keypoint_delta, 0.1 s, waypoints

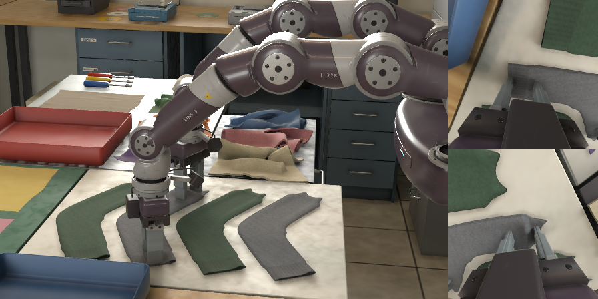R -71 642 1482, 0 100 0, 60 0 80, 44. L -124 641 1188, 0 100 0, -26 0 96, 43. Base. Camera 1456, 1 34 94, 100 -2 0

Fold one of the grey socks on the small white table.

R499504497507500509494500493 L500505503503499492498499508 B501501501
